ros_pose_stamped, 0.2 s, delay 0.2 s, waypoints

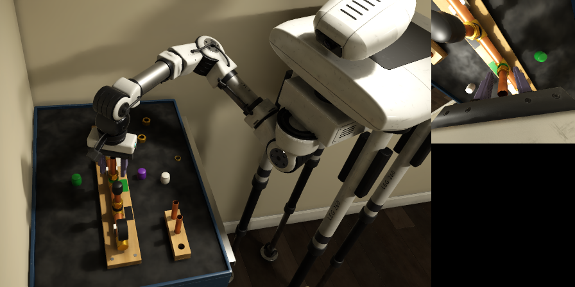R 685 -188 87, 0 1 -100, 78 -63 0, 43. Base. Camera 974 502 923, -49 -54 -69, -82 55 15
pose: {position: {x: 0.6851, y: -0.1881, z: 0.0869}, orientation: {x: -0.902, y: -0.431, z: -0.003, w: 0.003}}
gripper: {position: 0.0425}
base: {forward: 0.0000, left: 0.0000, turn_left: 0.000}

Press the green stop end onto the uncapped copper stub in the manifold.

pose: {position: {x: 0.6898, y: -0.1926, z: 0.1619}, orientation: {x: -0.904, y: -0.427, z: -0.002, w: 0.003}}
base: {forward: -0.0003, left: 0.0002, turn_left: 0.000}
